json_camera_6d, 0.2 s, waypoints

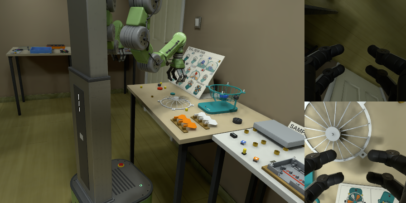R 148 -122 1440, -4 93 36, -53 -32 78, 42, tips 18 -33 134, 18 25 131, -18 24 130, -18 -25 131. L -270 -333 1843, -5 93 36, -83 -23 50, 35, tips 18 26 147, 18 -25 147, -18 -25 147, -18 25 147. Base. Camera 516, 5 -93 -36
{"right": {"position": [0.148, -0.122, 1.440], "rotation": [-0.844, 0.158, -0.512, -0.534, -0.324, 0.781], "gripper": 0.042, "thumb": [0.018, -0.033, 0.134], "index": [0.018, 0.025, 0.131], "middle": [-0.018, 0.024, 0.130], "ring": [-0.018, -0.025, 0.131]}, "left": {"position": [-0.270, -0.333, 1.843], "rotation": [-0.549, 0.272, -0.790, -0.834, -0.234, 0.499], "gripper": 0.035, "thumb": [0.018, 0.026, 0.147], "index": [0.018, -0.025, 0.147], "middle": [-0.018, -0.025, 0.147], "ring": [-0.018, 0.025, 0.147]}, "base": [0.000, 0.000, 0.000]}

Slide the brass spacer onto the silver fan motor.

{"right": {"position": [0.094, -0.109, 1.464], "rotation": [-0.608, 0.256, -0.751, -0.792, -0.258, 0.553], "gripper": 0.031, "thumb": [0.018, -0.026, 0.130], "index": [0.018, 0.020, 0.131], "middle": [-0.018, 0.021, 0.131], "ring": [-0.018, -0.021, 0.131]}, "left": {"position": [-0.270, -0.333, 1.843], "rotation": [-0.549, 0.273, -0.790, -0.834, -0.233, 0.500], "gripper": 0.035, "thumb": [0.018, 0.026, 0.147], "index": [0.018, -0.025, 0.147], "middle": [-0.018, -0.025, 0.147], "ring": [-0.018, 0.025, 0.147]}, "base": [0.000, 0.000, 0.000]}
